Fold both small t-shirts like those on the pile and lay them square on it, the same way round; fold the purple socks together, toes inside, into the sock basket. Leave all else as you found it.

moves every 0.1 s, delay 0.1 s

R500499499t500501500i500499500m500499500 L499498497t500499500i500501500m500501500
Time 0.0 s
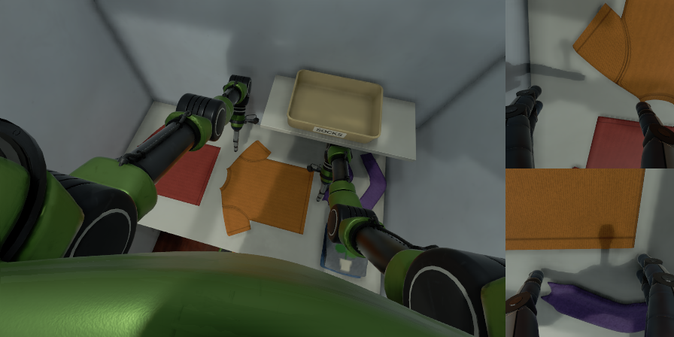C566 R577735334500600500519500598126t500425646i512574647m488574647e565646272 L487716385500600500481500402126t500575645i512426647m488426647e470613332

R498499497501502500500t500509500i500491500m500491500 L499499498501498499500t500491500i500509500m500509500e496514491
R497498493502504500500t500512500i500488500m500488500 L497498496503496499500t500488500i500512500m500512500e490536474
R495498489503506499500t500511500i500489500m500489500 L495498492504493498500t500489500i500511500m500511500
R493497486504508499500t500510499i500490499m500490499 L494497488506490497500t500489500i500511500m500511500
R492496484505510499500t500511500i500489500m500489500 L493497486507489497500t500489500i500511500m500511500
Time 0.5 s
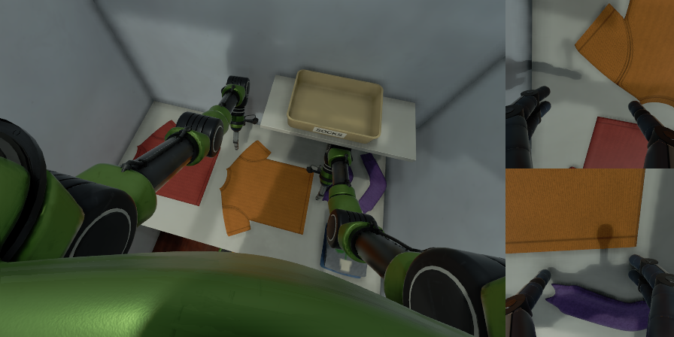C566 R576735331501600502525497597104t500439646i512560647m488560647e564648267 L486716384502600504487504401105t500562646i512440647m488440647e467626322

R491496483506511500500t500511500i500489500m500489500 L493498486507488496500t500489500i500511500m500511500
R492496482506512499500t500512500i500488500m500488500 L493498485508487496500t500489500i500511500m500511500
R492495482506513499500t500511500i500489500m500489500 L494498484508486496500t500489500i500511500m500511500
R491495481506514500500t500511500i500489500m500489500 L494498481509485496500t500489500i500511500m500511500
R491494480505515501500t500511500i500488500m500488500 L494498479509484495500t500489500i500511500m500511500
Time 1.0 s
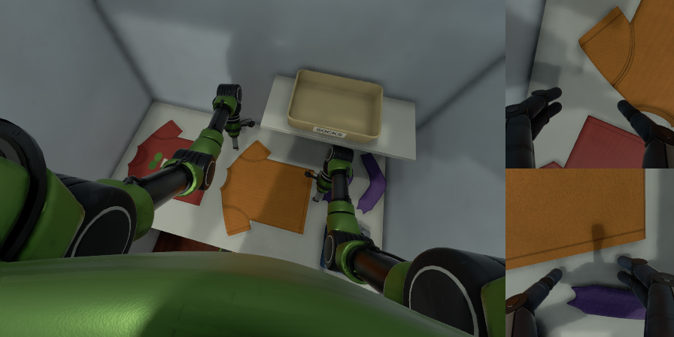C566 R573733325503599510541489591070t500456646i512543647m488543647e561652253 L484715379505599515506515401071t500545646i512456647m488456647e461640305

R491493480504515502500t500512500i500488500m500488500 L494497476508483495500t500489500i500512500m500512500
R492492480504516502500t500512500i500488500m500488500 L495496474505481495500t500488500i500512500m500512500
R492492480504517502500t500505499i500496499m500496499 L496495471501480496500t500496499i500503499m500503499
R492492480504518502500t500515496i500488497m500488497 L497495468499480496500t500485497i500511498m500511498
R492490480503518502500t500505499i500496499m500496499 L497494464498479496500t500496499i500503499m500503499
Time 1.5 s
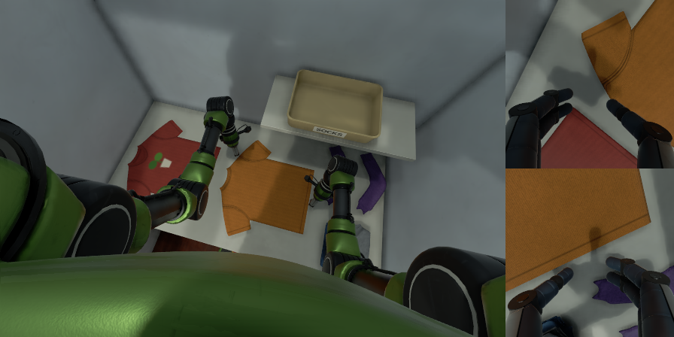C566 R569731318504599515560486578042t500471645i512529646m488529646e559654241 L482714369506597523533520408044t500531645i512469646m488469646e456649288

R492489480503518502500t500512497i500491498m500491498 L497494460498479495500t500488497i500510498m500510498
R492488480504518502500t500495502i500503502m500503502 L497493456498478495500t500503501i500499501m500499501
R492488480504518502500 L498493454498479495500
R492486480503518503500 L498494452497479495500t500506502
R492485480502518503500i500502500m500502500 L499495451497479495500
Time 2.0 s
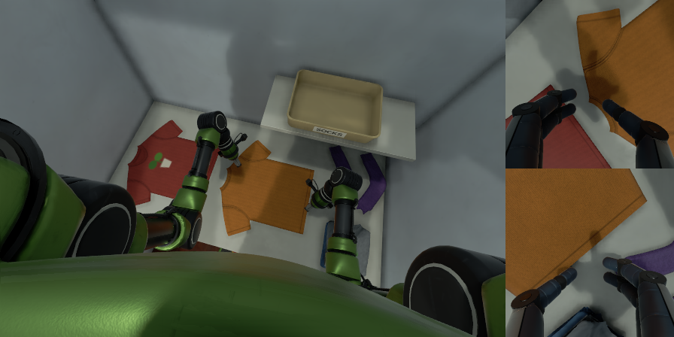C566 R566726310506598519579484560039t500472645i512527647m488527647e556653228 L481711352505597522560514421038t500528645i512473646m488473646e452653269

R491484481501517503500 L499496451497479496500
R491482481500517503500 L499497451496479497500
R491480482499517504500 L500498451495480498500
R491478482499517504500 L501499451493481499500
R491477483499516504500 L502500451493482499500
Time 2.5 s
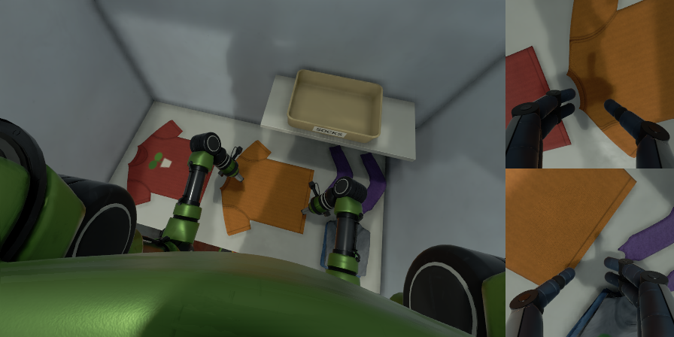C566 R563719303505598517591488539040t500471646i512528646m488528646e553652218 L481710333503598517580507441040t500529645i512472647m488472647e448653249

R492476484499515503500 L503500451492483500500
R492476485499515503500 L503500451492484500500
R492476485499514503500 L504499453493485500500
R493477486499513503500 L504499455493486500500
R493478487499512502500 L504500457494487500500
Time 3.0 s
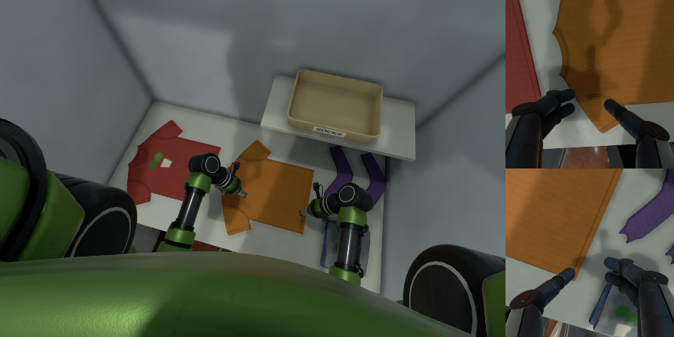C566 R560710298505599515597492521040t500471646i512528646m488528646e551650211 L482710315501600508591503458040t500529645i512472647m488472647e444651236

R494479489499511502500 L504500460494488500500
R494481490499510502500 L503500463495489500500
R496485493499507502500 L503499473496492500500
L501500483
R499496498500502501500
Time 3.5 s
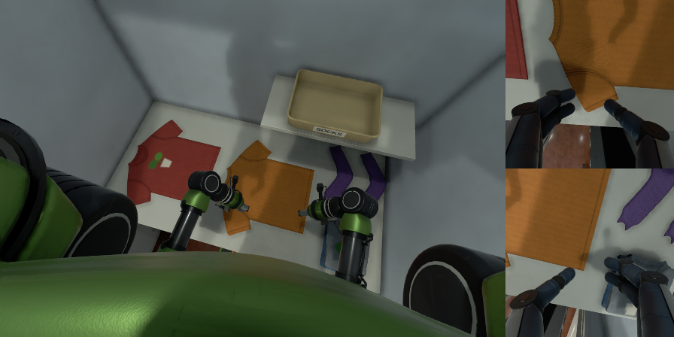C566 R558702294504599513600495508040t500471646i512528646m488528646e549648205 L483710301500600501596501472040t500529645i512472647m488472647e438647225

L500500498
hold
R500500500
R500501500 L500501500
R500506500e501506500 L500505500e500506500
R500514500e501514500 L500514500e500514500
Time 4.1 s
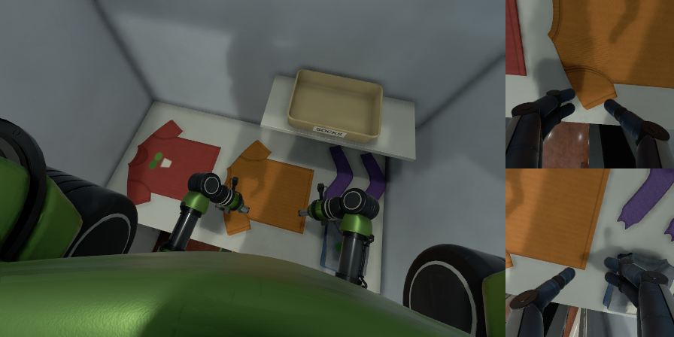C566 R557702294503599513600496506040t500471646i512528646m488528646e549648205 L483710300500600500596500473040t500529645i512472647m488472647e437646224

R500523500e500522500 L500523500e500522500
R500531500e500526499 L500531500e500526500
R500531499e500527499 L500531500e500527500
R500531499e500527499 L500530499e500527500
R500528499e500527499 L500527499e500527500
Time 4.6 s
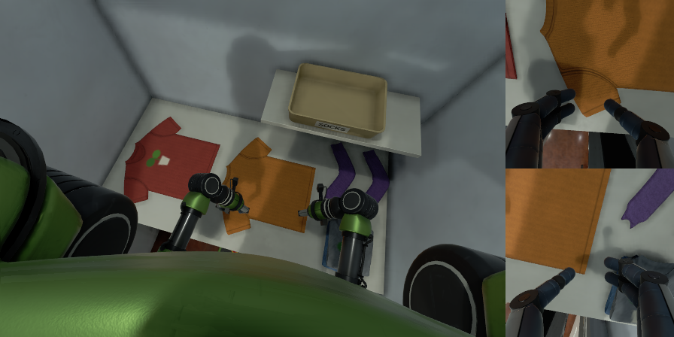C566 R557703294503599513600496506040t500471646i512528646m488528646e548648205 L483712300500600500596500473040t500529645i512472647m488472647e437647224

R500525499e501527500 L500526499e500527499
R500519500e501527500 L500520499e500527499
hold
hold
R500501500
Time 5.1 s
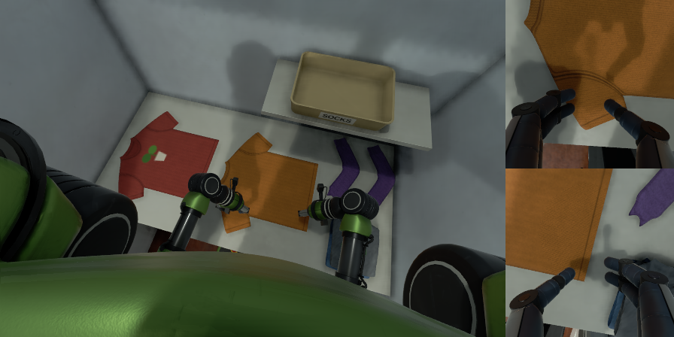C566 R557702293503599513600496506040t500471646i512528646m488528646e549647205 L483710300500600500596500473040t500529645i512472647m488472647e437646224

hold
hold
hold
R498500498499502500500t500502500i500499500m500499500 L500500499500497500500t500498500i500502500m500502500
R495500496499503500500t500503500i500498500m500498500 L500500498500494500500t500497500
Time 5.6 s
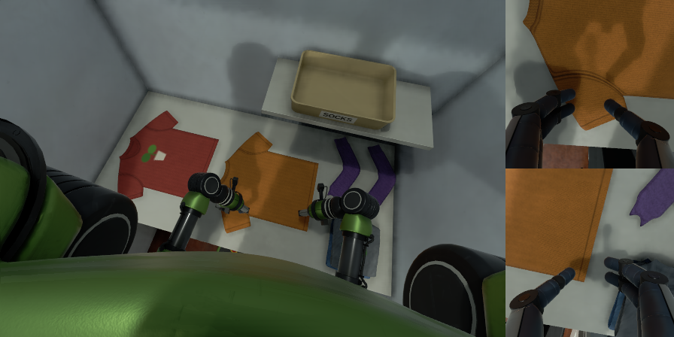C566 R557702294503599513600496506040t500471646i512528646m488528646e549647205 L483710300500600500596500473040t500529645i512472647m488472647e437646224

R493501495498505501500t500511497i500492498m500492498 L500500495500491500500t500490497i500508498m500508498
R491503493498507501500t500503500i500498500m500498500 L500500493500489500500t500498500i500502500m500502500
R491505493497508501500t500510497i500492498m500492498 L501501492500488500500t500491497i500507498m500507498
R490506492497509501500t500497501i500501501m500501501 L501501490500487500500t500503501i500499501m500499501
R490508492497509502500 L501501489500486500500
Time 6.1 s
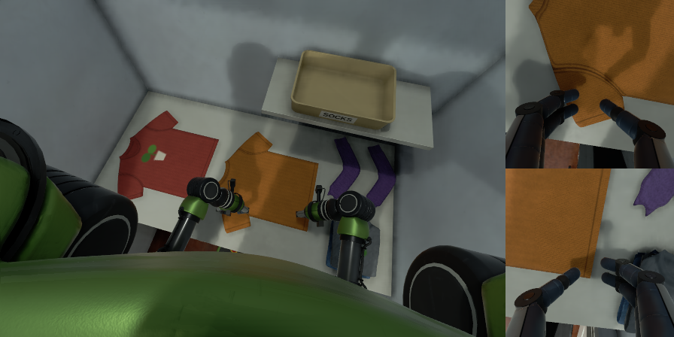C566 R554703291503600509600497497024t500480644i512521645m488521645e550646202 L484710297500600500599500488025t500520644i512479645m488479645e434644220

R490510492497510502500 L501502487500485500500
R490512492496510502500 L501502486500485500500t500502501
R490513493496510502500 L502503485501485499500
R491515493496510502500 L502503485501485499500
R492515493497510502500 L502504485501485499500
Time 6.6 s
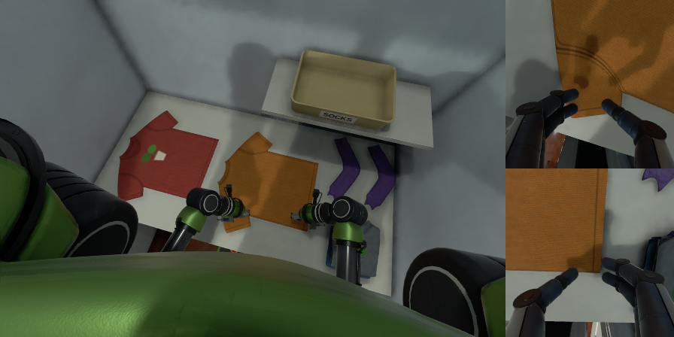C566 R550708288502600503599499483032t500475645i512524646m488524646e551645199 L484711292500600500600500509032t500525645i512476647m488476647e427640215

R493516494498508501500 L502506485500486500500
R494517495498506501500 L502509485500487500500
R495518496498504501500 L502512486500489500500
R496517496499503501500 L502513487500491500500
R497512497499502500500 L501510492500494500500
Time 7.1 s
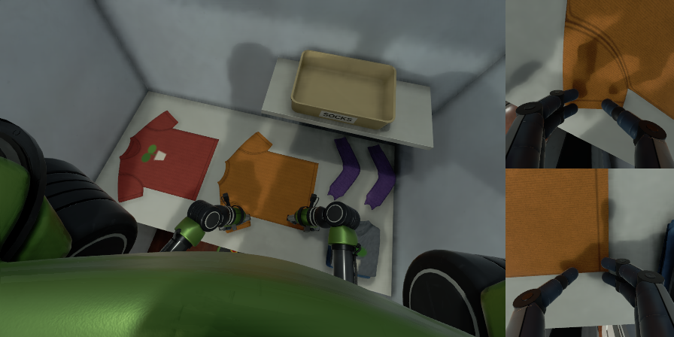C566 R548715286500600500597500475032t500475645i512524646m488524646e553644197 L485715286500600500597500526032t500525645i512476647m488476647e416637216

hold
L500502498
R500501500
hold
hold
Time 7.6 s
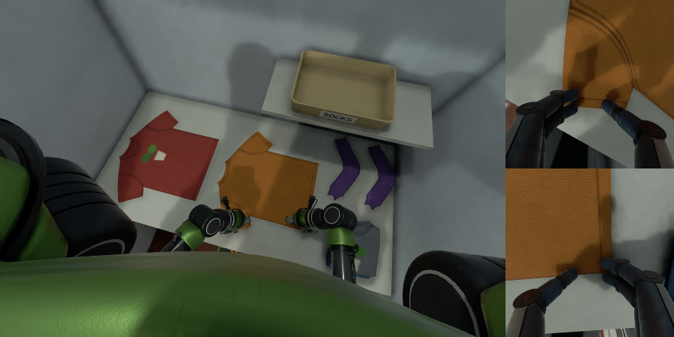C566 R547717285501600500597499474032t500475645i512524646m488524646e553644197 L485716285500600500596500529032t500525645i512476647m488476647e414636217

R500502502 L500502500
R501503503 L500504500
R501505503 L500505500
R501505502 L500505500
hold
hold
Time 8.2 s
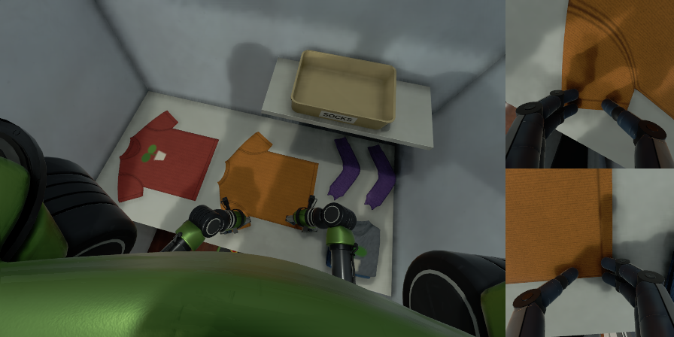C566 R547718286501600500597499474032t500475645i512524646m488524646e553645198 L485718285500600500596500529032t500525645i512476647m488476647e414637217

hold
R500501500 L500502500
R500502500 L500503500
hold
Rt500499501 Li500499500
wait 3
R499502500t500505500i500496500m500495500 L501502500t500495500i500504500m500504500
R498502500 L502502501
R497502501t500505500i500496500 L503502501i500504500m500504500
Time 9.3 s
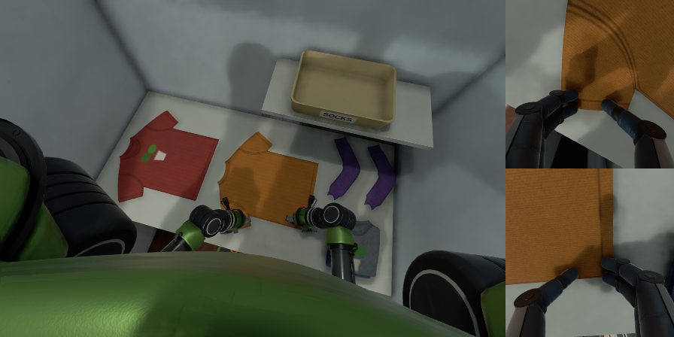C566 R547718286500600500597500474028t500477645i512523646m488522646e554645198 L485718285500600500596500529029t500523645i512477646m488477646e414637218

R497502501t500505500i500496500m500495500 L504502501t500496500i500504500m500504500
R496502501t500505500i500496500m500495500 L504502501t500496500i500504500m500504500
R496502501t500505500i500496500 L505502502t500496500i500504500
R496502501t500505500i500496500m500495500 L505502502t500496500i500504500m500504500
R496501501t500504500i500496500m500495500 L505502502t500496501i500504501m500504501
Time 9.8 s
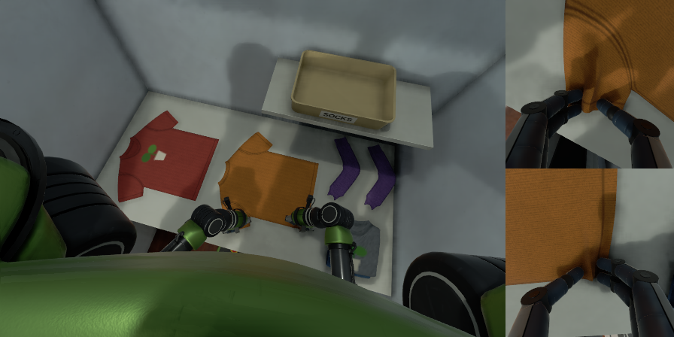C566 R545718287501600500597499474015t500484645i512517646m488516646e555645198 L487718285500600500596500529017t500517645i512483646m488483646e414638220

R496501501t500504500i500496500 L504502501t500497501i500504501
Rt500504500i500496500m500495500 L504502501t500496501i500504501m500504501
R498502500t500504500i500496500m500495500 Lt500495500i500505500m500505500
R498502500t500504500i500496500m500495500 Lt500495500i500506500m500505500
Rt500504500i500496500m500495500 Lt500495500i500506500m500505500
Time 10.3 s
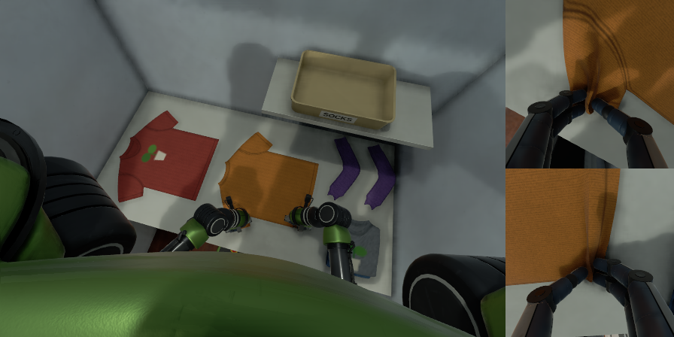C566 R544718287501600500597499474004t500490645i512512646m488509647e556645198 L488718286500600500596500529004t500510645i512489647m488489647e414638222

Rt500504500i500496500m500495500 L501502500t500495500i500505500m500505500
Rt500502500i500495500m500494500 Lt500497500i500506500m500505500
Rt500500499i500495500m500493499 Lt500500499i500507499m500506499
Ri500494500m500498499 Lt500500499i500502499m500504499
Rt500501500i500494500 Lt500487494i500510495m500510496
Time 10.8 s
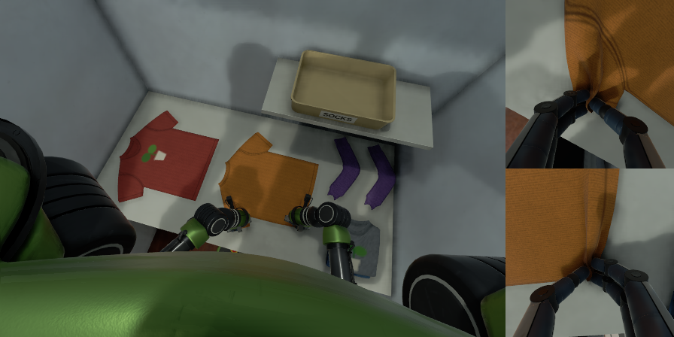C566 R544718287501600500597499474001t500490646i512509647m488506648e557645199 L488718286500600500596500529000t500509646i512493648m488492647e414638222

Rt500501500i500493499 Lt500476487i500517491m500517491
Rt500505498i500495498m500494498 Lt500469481i500524487m500523487
Rt500517491i500487493m500485493
Rt500526484i500480488m500477488
Rt500528482i500478487m500476486
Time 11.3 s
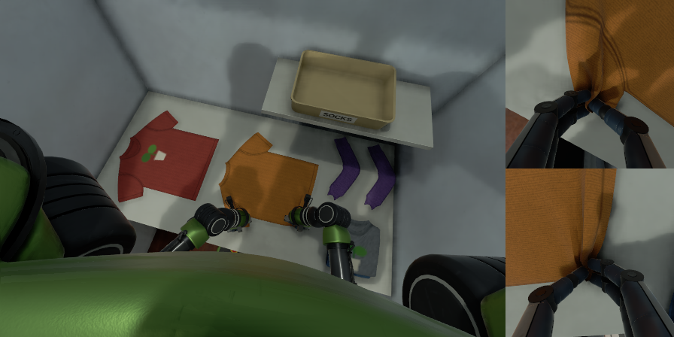C566 R544718287501600500597499474000t500491645i512505646m488505646e557645198 L489718286500600500596500529000t500507645i512493647m488494646e414638222

Rt500527483m500476487
Rt500527484
R500501500
R500499500499500501500 L500498500
R500495500498500501500 L500492501498501500500
R501492501496500501500 L501485502497502501500
R501489502495501501500 L501479504495503501500
R502488504494501502500 L502476507494504502500
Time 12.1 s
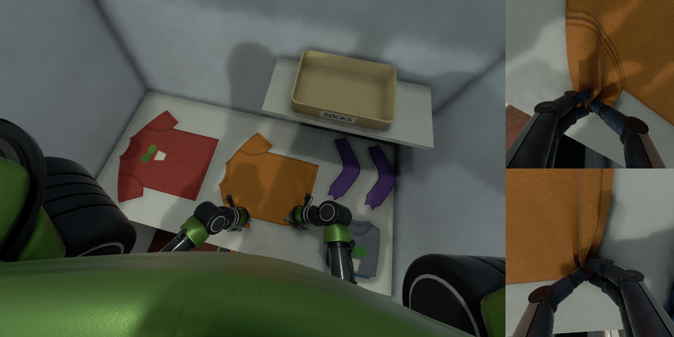C566 R544716287500600497596499474000t500491644i512505646m488504646e556646200 L489714286499600497596501527000t500507645i512493647m488494646e416639221

R502488505494501502500 L503474510494505501500
R502488507493500502500 L504473514493505501500
R502487508492500502500 L505473517493505502500
R502487510492500502500 L506473522492505502500
R503488512491500502500 L507474526492506502500
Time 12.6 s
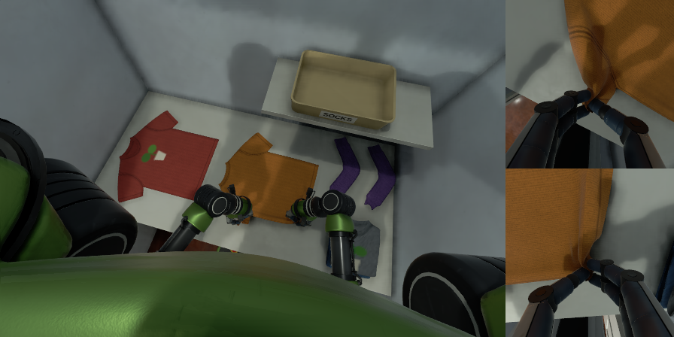C566 R544711290497599487596500473000t500491644i512505646m488504646e556648207 L490704291497599488598505520000t500507645i512493647m488494646e426644224

R504489514491500502500 L507475530492506501500
R505490515491500502500 L508478532492506501500
R505491516491501503500 L509482535491505501500
R505492517491501503500 L510485537491505502500
R505494517491501502500 L510489538491505502500
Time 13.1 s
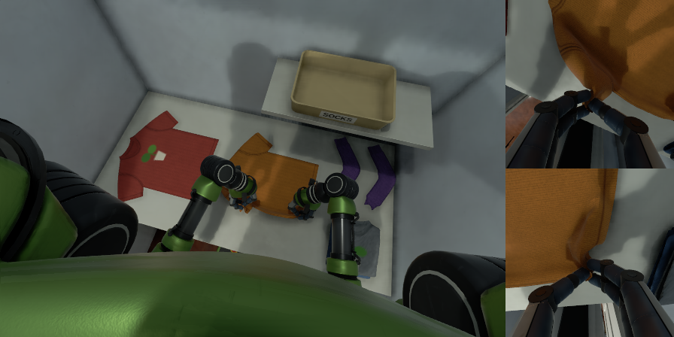C566 R546707295493597475596500472000t500491644i512505646m488504646e556652219 L493695304494597477599509512000t500507645i512493647m488494646e440651239

R505496517492500502500 L510493538492506501500
R504498517492500502500 L510497537492505501500
R504500516492500502500 L509499535493505500500
R504501514493500502500 L508502532493504500500
R504501513494500501500 L508504528494504500500
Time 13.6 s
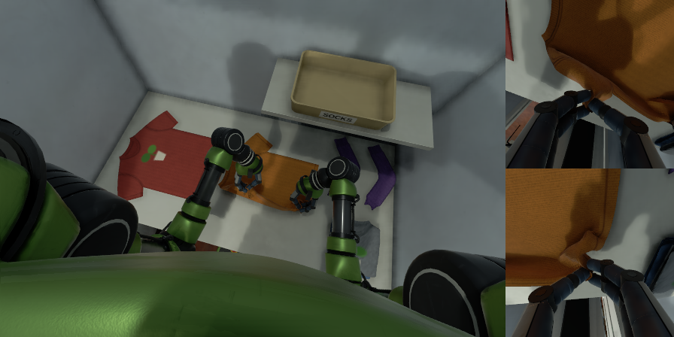C566 R548706301491593465596499472000t500491644i512505646m488504646e557653229 L497694317491594468599511505000t500507645i512493647m488494646e448654255

R503501511494501501500 L507506525495504500500
R503502509495501501500 L506507521496504500500
R502502506 L504505516497503500500
R501501503498500501500
R500500501 L501501503
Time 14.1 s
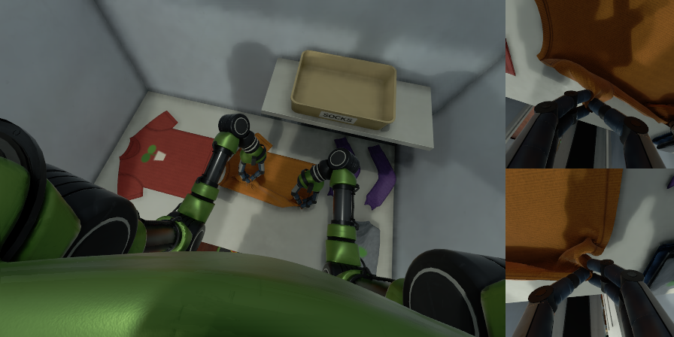C566 R549707305489590458596499471000t500491644i512505646m488504646e558654238 L499696326489592461599511499000t500507645i512493647m488494646e454653269

hold
hold
hold
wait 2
L499499498
hold
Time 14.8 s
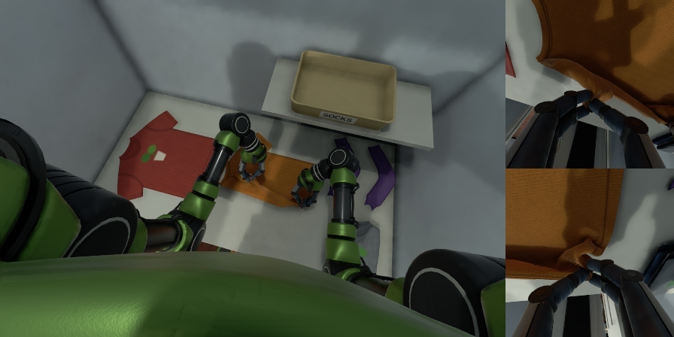C566 R549707305488590458596499472000t500491644i512505646m488504646e558654239 L499696327489592461599511498000t500507645i512493647m488494646e455653269

hold
hold
hold
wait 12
R501500502498500500500 L501503504498501500500
R502500504496500501500 L503506509496502500500
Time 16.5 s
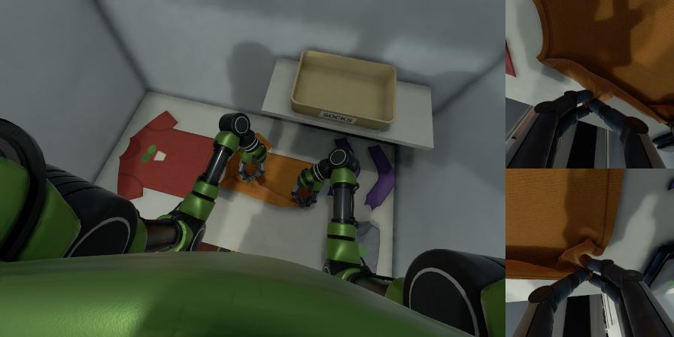C566 R549707305488590457596499472000t500491644i512505646m488504646e558654239 L499696327489591461599511498000t500507645i512493647m488494646e455653270

R504502508493500501500 L504510515494503499500
R504503509492500502500 L505512518494504499500
R505504510490501502500 L505514519493504499500
R505504510490501503500 L505515518492505499500
R505505509489501503500 L504517516492504500500
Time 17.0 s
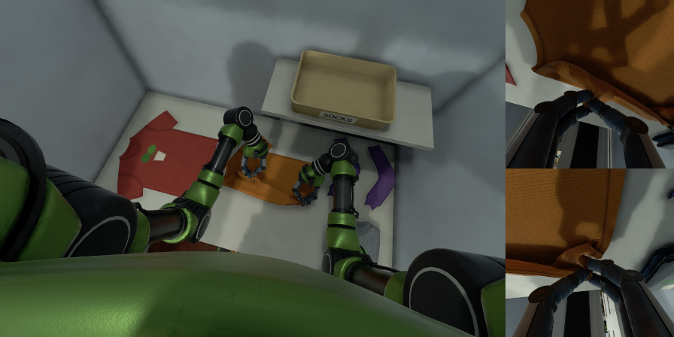C566 R551708309486584447596498471000t500492644i512505646m488504646e560653248 L501701333487587453599510492000t500507645i512493647m488494646e459651280

R504506508490500503500 L503517514491504500500
R504508507490500502500 L503517513491503500500
R503509507491500502500 L503516511492503500500
R502508505491500502500 L503515509493502500500
R502507504493500502500 L502513506494502500500
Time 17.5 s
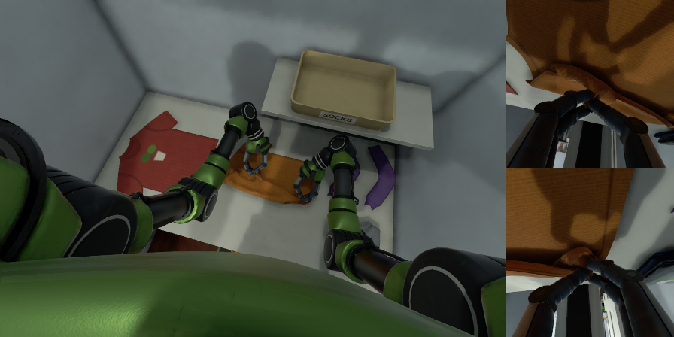C566 R552711311483576437596497471000t500492644i512505646m488504646e562651257 L503708338485581444599509487000t500507645i512493647m488494646e462647291

L501508503
L500504501
hold
R499500499500500500500
hold
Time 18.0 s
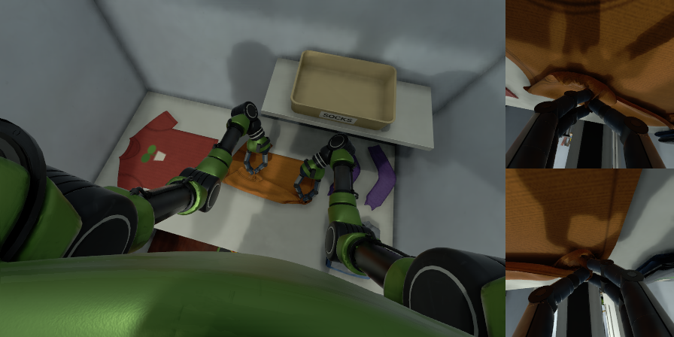C566 R552713312482572433596497471000t500492644i512505646m488504646e563650262 L503711339484579441599508485000t500507645i512493647m488494646e464644296

hold
hold
hold
R500499499
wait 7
R499500497 L499499496499500501500
R499500494 L498499494498500501500
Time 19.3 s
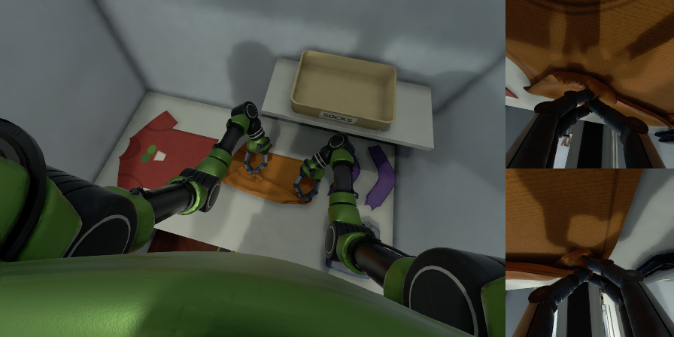C566 R552713312482572433596497471000t500492644i512505646m488504646e563650262 L503711339484579441599508485000t500507645i512493647m488494646e464644296

R499500491 L497500490
R499500489 L497500489497500501500
R499501488 L496500487497500501500
R498501488 L496500487496500501500
R499500490 L497499488
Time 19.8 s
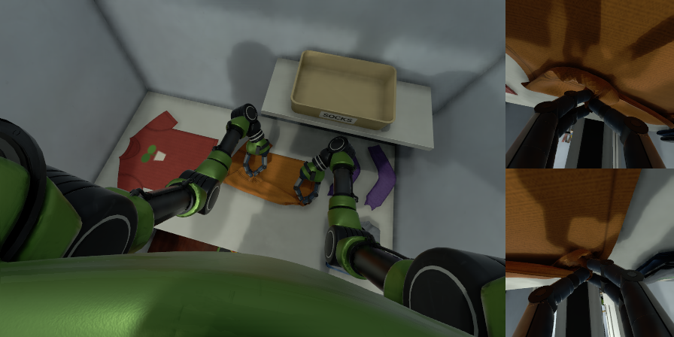C566 R552713309482572433596497471000t500492644i512505646m488504646e562651258 L502711336483576438598509485000t500507645i512493647m488494646e464645294

R499500491 L497499490497500500500
hold
L499500496
hold
hold
